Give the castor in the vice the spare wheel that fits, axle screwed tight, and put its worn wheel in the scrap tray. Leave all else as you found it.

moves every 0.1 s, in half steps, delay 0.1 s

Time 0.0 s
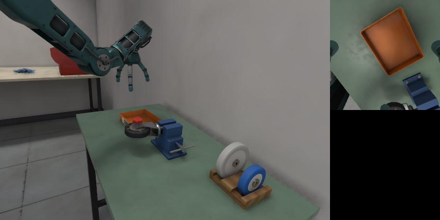C521 R462554475506599512590500457148t500416653i573542653m427542653e442523410

hold
B495500500
B483500500
B468500500
B455500501
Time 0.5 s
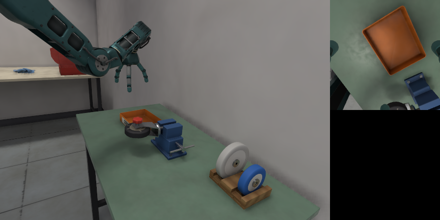C521 R460555473505599512590500457148t500416653i573542653m427542653e439523408

B446500501
B444500501
B448500501
B457500501
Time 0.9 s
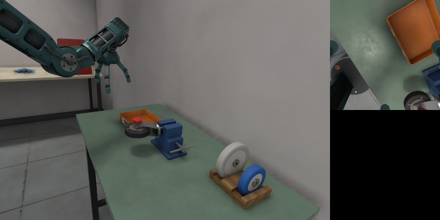C521 R438554460506599512591500458148t500416653i573542653m427542653e421523397

B471500501
B487500500
hold
hold
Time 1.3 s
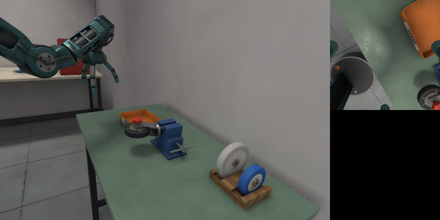C521 R429554455506599512591500458148t500416653i573542653m427542653e409523390

hold
hold
hold
hold
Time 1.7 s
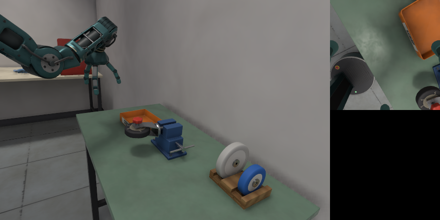C521 R430554455506599512591500458148t500416653i573542653m427542653e410523390

hold
hold
R513500489504510500500t500502500i498499500m502499500
R521498474509522500500t500508500i493496500m507496500
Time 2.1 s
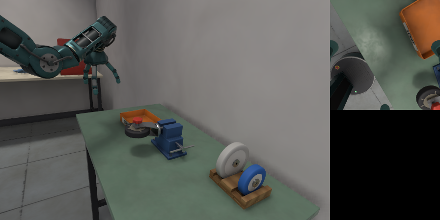C521 R430554455506599512590500457148t500416653i573542653m427542653e409523390

R530498461513532500500t500512500i490494500m510494500
R539498452516538501500t500511500i490494500m510494500
R546500447520544499500t500508500i491495500m509495500
R551500444520548499500t500505500i491495500m509495500
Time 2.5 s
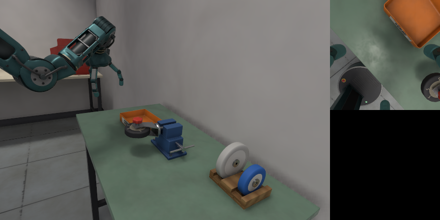C521 R437554447509597521577506436126t500428653i562536653m438536653e410531381

R554500441521552501500t500505500i491495500m509495500
R555498438522554500500t500506500i491495500m509495500
R556498437524554499500t500507500i497498500m503498500
R557500435522554500500t500508500i496498500m504498500
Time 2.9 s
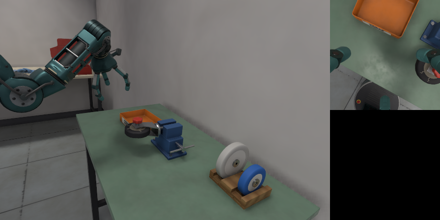C521 R449553434519593531547519414106t500435653i551530653m449530653e407540367

R557500435522556500500t500501500i499499500m501499500
R555500438521554499500t500503500i489494499m511494499
R552500442521552499500t500499500i499499500m501499500
R549498445520550499500t500502500i499500500m501500500
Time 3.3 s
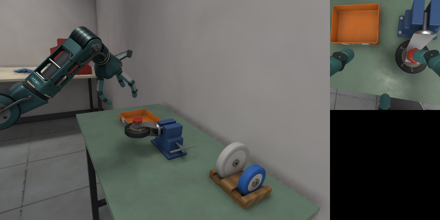C521 R462553421533587536510535407094t500440653i546527652m454527652e401547354

R546498449518546500500t500503500i504502500m496502500
R543500455517542498500
R534500464515534499500
R526500472511526499500
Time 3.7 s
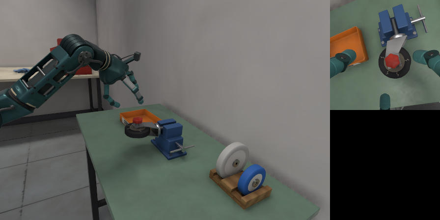C521 R472553410544582535480548415096t500443653i548528653m452528653e395550348

R515500484506516499500
R505500496502506499500
hold
hold
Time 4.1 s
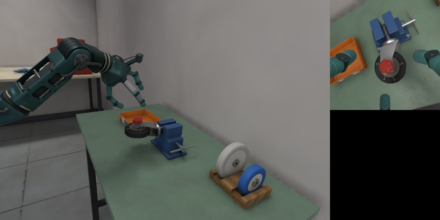C521 R475552407548581534472551419096t500443653i549528652m451528652e393550346

hold
R500490500e500490500
R500472500e500472500
R500460500e500460500
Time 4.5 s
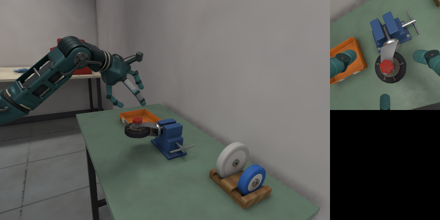C521 R475551407548581534472551419096t500443653i549528652m451528652e393550346

R500458500e500458500
R499466498e497464499
R500480500e497478499
R500496500
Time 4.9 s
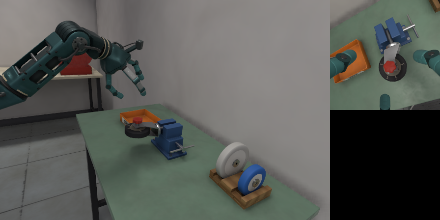C521 R475543407548581534472551419096t500443653i549528652m451528652e393541346

hold
hold
hold
B502500500
B510500500
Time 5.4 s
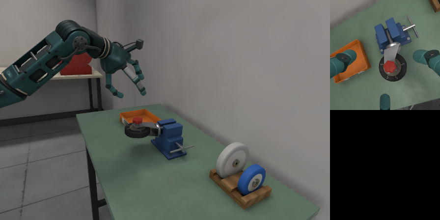C521 R475543407548581534472551419096t500443653i549528652m451528652e393540346

B519500500
B522500500
B513500500
hold
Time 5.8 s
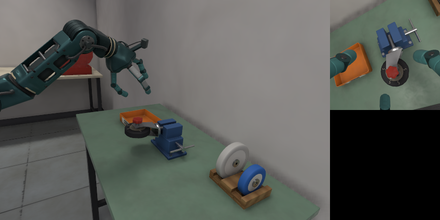C521 R478542409548581534472551419096t500443653i549528652m451528652e399540350

hold
hold
hold
hold
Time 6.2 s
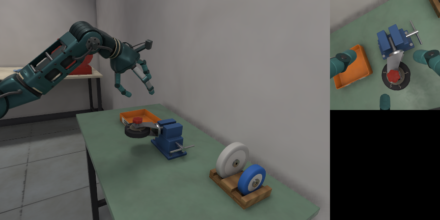C521 R480542411548581534472551419096t500443653i549528652m451528652e400540350

hold
hold
hold
hold
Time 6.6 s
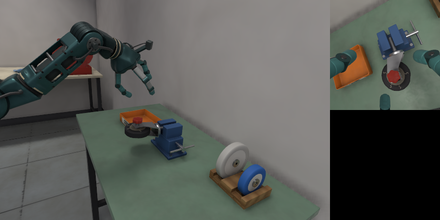C521 R481543411548581534472551419096t500443653i549528652m451528652e399540350

R496508500496504506500t500502500i498499500m502499500
R497522504492508515500t500508500i493496500m507496500
R499534507488510521500t500512500i490494500m510494500
R498540510488512526500t500511500i490494500m510494500
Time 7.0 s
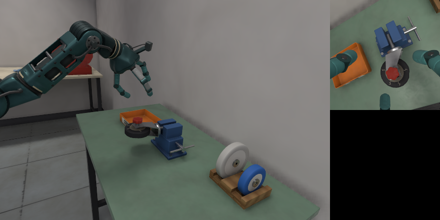C521 R480545411544584531467547418092t500446653i547527652m453527652e401540351

R495544509487514528500t500512500i490494500m510494500
R492544506485516529500t500504500i497498500m503498500
R492546506483516530500t500508498i490494498m510494498
R495546507483514530500t500503500i498499500m502499500
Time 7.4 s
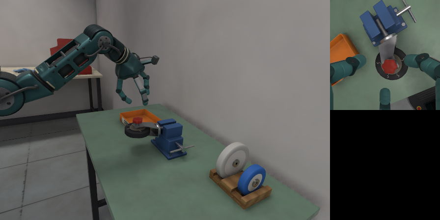C521 R479554412528594518451530419065t500459653i536521653m464521653e405538356

R497544508485514529500t500505500i496498500m504498500
R497542508486514527500t500507498i492495498m508495498
R496536506488510521500t500517495i480488493m521488493
R495526504491508518500t500502500i498499500m502499500
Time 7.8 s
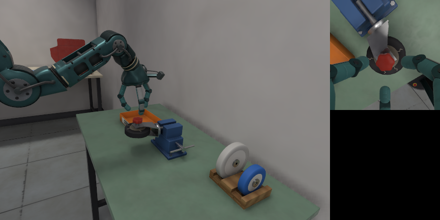C521 R478563413511599506439511422057t500464653i532518652m468518652e412534362

R496514500t500495502i506503502m494503502
R500504500499502503500
hold
R500498500
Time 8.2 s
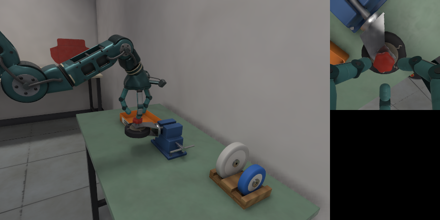C521 R476568414500600500434500425046t500468652i527515651m473515651e414532364

R500502500t500502500i499499500m501499500
R502516499t500504499i496497499m505497499
R502530499t500502500i499500500m501499500
R502532499t500503499i496498499m504498499
